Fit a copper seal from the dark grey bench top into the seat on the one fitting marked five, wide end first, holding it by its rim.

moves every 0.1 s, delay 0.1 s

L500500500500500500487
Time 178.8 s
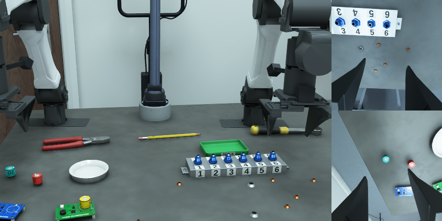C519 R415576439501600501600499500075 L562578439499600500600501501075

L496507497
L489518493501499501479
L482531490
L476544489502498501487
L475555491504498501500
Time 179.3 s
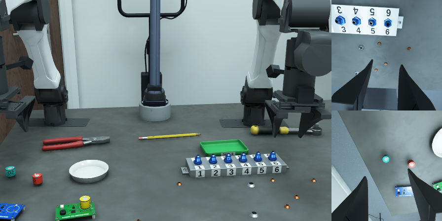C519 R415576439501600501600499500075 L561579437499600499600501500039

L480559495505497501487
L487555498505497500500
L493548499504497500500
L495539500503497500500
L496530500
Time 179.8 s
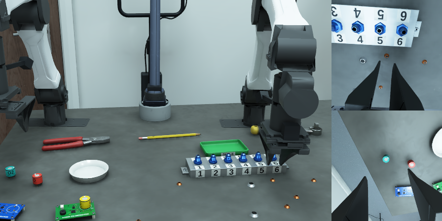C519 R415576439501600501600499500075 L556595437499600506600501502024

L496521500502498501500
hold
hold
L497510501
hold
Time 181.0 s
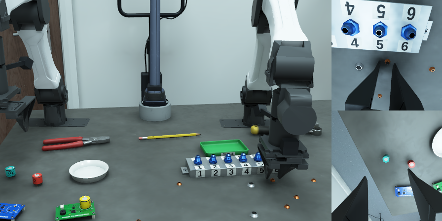C519 R415576439501600501600499500075 L556602436499600504600501503024

L500513502
L500512502
hold
hold
L499511502501500500497
hold
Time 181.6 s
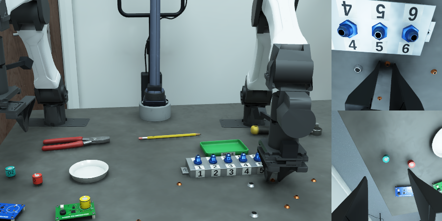C519 R415576439501600501600499500075 L556603436499600504600501503023

L499511502501500500497
hold
L499511502501500500497
hold
L499510502501500500497
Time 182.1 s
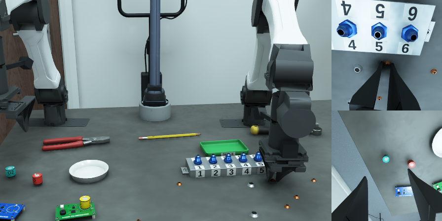C519 R415576439501600501600499500075 L556603436499600504600501503016

hold
L499510502501500500497
hold
L499511502501500500497
hold
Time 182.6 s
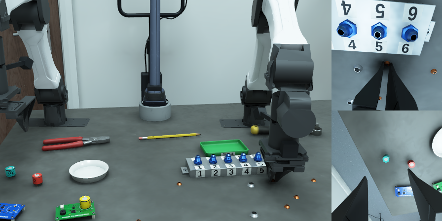C519 R415576439501600501600499500075 L556603436499600504600501503010

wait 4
L501492503501500501500
L501474505502500501500
L499458506
L495445507501500502500
L491440511
L488443520
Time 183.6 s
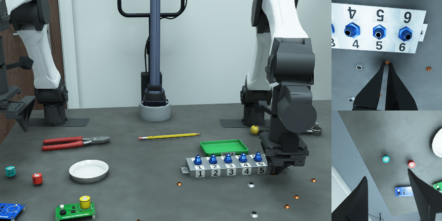C519 R415576439501600501600499500075 L556598437499600506600501503010

L483457532497499502500
L479473540497499503500
L480491540
L485505537501499502500
L490512523501498502500
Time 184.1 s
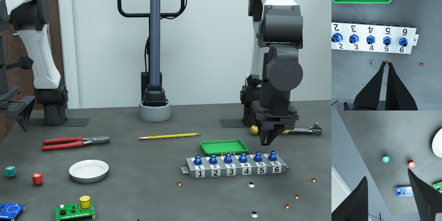C519 R415576439501600501600499500075 L552586446497600502600503501010

L493512510
hold
L495503498
hold
hold
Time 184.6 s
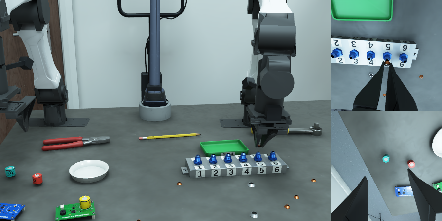C519 R415576439501600501600499500075 L551590451497600505600503503010

hold
hold
L499501499497500500500
L501505498497500499500
L502507499498500498500
L503508499
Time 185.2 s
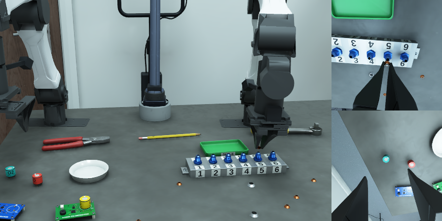C519 R415576439501600501600499500075 L551591450497600504600503503010

L503507500
hold
hold
L502503500499500499500
hold
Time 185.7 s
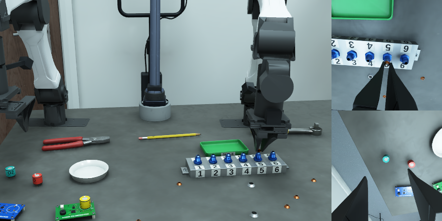C519 R415576439501600501600499500075 L551592450498600503600502503010

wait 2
L501506501502500499500
L501510502504500499500
L501513503505500499500
L501514503
L500515503506500499500
L500513503505500499500
hold
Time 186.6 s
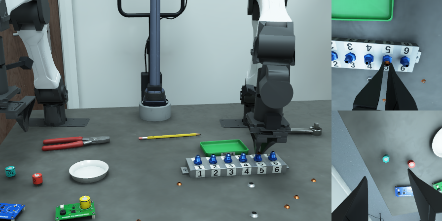C519 R415576439501600501600499500075 L551594451498600506600502503010

hold
L500505500502500499495
L500500498500500500514
L500498498499500500500
hold
hold
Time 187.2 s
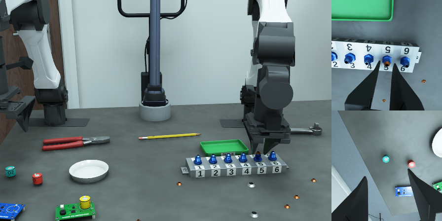C519 R415576439501600501600499500075 L551594451498600507600502503024

L500496498499500500506
L500488500
L500479502500500500507
L500468503
L500457502499500500506
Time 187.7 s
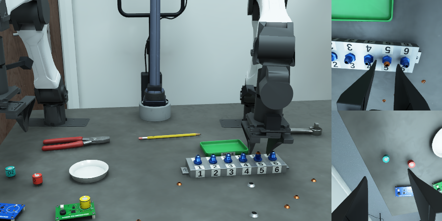C519 R415576439501600501600499500075 L551594451498600507600502503037

L500451500497500500500
L500450500496500500507
L500456500
L500464501497500500500
hold
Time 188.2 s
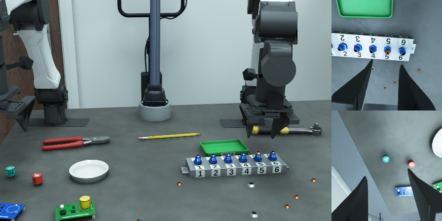C519 R415576439501600501600499500075 L551582450498600505600502503050

L501482503
hold
hold
hold
hold
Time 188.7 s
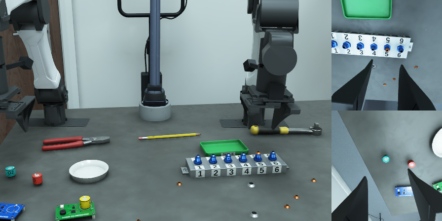C519 R415576439501600501600499500075 L551578451498600506600502503050

hold
hold
hold
hold
hold
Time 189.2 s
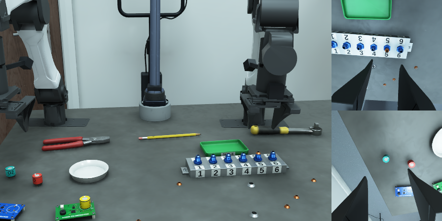C519 R415576439501600501600499500075 L551578451498600506600502503050

hold
hold
hold
hold
hold
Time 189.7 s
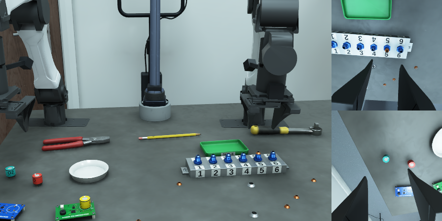C519 R415576439501600501600499500075 L551578451498600506600502503050

done
